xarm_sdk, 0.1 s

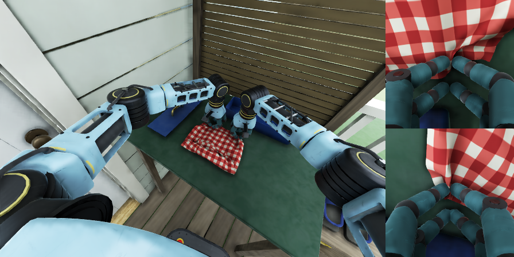R 588 1 839, 11 2 -99, -22 97 0, 0, tips 19 -7 133, 19 8 133, -19 5 132, -19 -4 132. L 607 121 836, 12 -3 -99, 26 96 0, 2, tips 18 10 129, 19 -8 129, -19 -8 129, -19 8 129. Base. Head 23 50. Camera 126 31 1364, 59 25 -76, 39 -92 0
right.set_servo_cartesian([588.0, 1.4, 839.4, -179.8, 6.6, -167.0])
right.set_gripper_position(0)
right.move_thumb(18.6, -7.2, 133.1)
right.move_index(18.6, 8.0, 133.0)
right.move_middle(-18.6, 5.2, 132.1)
right.move_ring(-18.6, -4.3, 132.2)
left.set_servo_cartesian([607.3, 121.0, 835.9, 179.9, 6.8, 164.8])
left.set_gripper_position(12)
left.move_thumb(18.4, 10.0, 129.1)
left.move_index(18.6, -7.8, 128.9)
left.move_middle(-18.6, -7.9, 128.8)
left.move_ring(-18.6, 8.2, 128.8)
base.move(0.0, 0.0, 0.0)
head.move(22.9, 49.7)

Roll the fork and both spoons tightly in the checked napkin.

right.set_servo_cartesian([588.2, 1.5, 838.1, -179.8, 6.7, -167.1])
right.move_thumb(18.6, 19.6, 117.2)
right.move_index(18.6, -28.0, 108.6)
right.move_middle(-18.6, -28.1, 109.3)
right.move_ring(-18.6, 28.9, 108.5)
left.set_servo_cartesian([607.3, 122.0, 836.1, 179.9, 6.8, 164.7])
left.set_gripper_position(0)
left.move_thumb(18.4, 7.4, 129.1)
left.move_index(18.6, -3.6, 127.6)
left.move_middle(-18.6, -4.3, 127.7)
left.move_ring(-18.6, 4.6, 127.7)
base.move(0.0, -0.1, 0.0)
head.move(22.8, 49.8)
